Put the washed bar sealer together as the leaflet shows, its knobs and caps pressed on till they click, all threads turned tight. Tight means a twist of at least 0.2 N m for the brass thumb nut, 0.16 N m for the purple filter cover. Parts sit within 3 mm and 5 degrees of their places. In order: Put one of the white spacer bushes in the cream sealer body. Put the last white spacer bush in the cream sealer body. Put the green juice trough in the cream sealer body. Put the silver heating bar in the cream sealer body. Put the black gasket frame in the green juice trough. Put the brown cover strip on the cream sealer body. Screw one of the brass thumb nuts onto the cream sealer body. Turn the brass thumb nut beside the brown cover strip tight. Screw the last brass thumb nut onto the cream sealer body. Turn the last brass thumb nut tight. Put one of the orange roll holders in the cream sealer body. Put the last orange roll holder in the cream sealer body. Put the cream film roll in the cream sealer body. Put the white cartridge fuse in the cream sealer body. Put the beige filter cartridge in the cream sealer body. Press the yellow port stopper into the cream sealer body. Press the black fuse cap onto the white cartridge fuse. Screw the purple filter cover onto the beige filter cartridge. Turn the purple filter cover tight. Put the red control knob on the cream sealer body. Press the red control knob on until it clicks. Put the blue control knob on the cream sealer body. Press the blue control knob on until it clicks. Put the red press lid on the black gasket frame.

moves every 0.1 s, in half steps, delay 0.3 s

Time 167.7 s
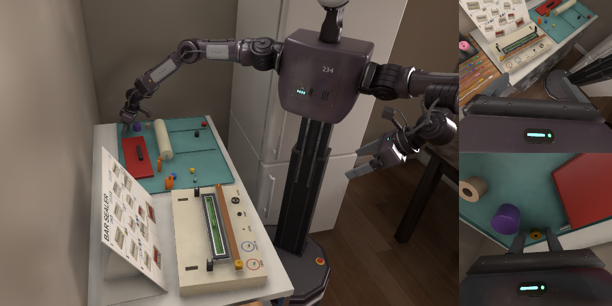C535 R387737621468595503489500401041e470624604 L592640442441574532548500588110e689591475

hold
hold
hold
R502494500500502502494
R502476500
R504458499500500500500
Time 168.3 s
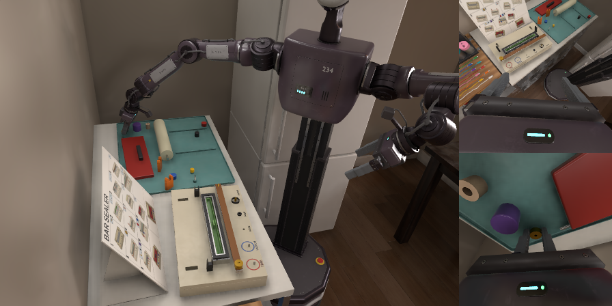C535 R387737621468595504489500401024e470624604 L592640442441574532548500588110e689591475

R516456491500496500500
R529460479500494500500e525476558
R544464464500490498500e529476557 Le496494499
R555468450500486498500
R568470434500482500500
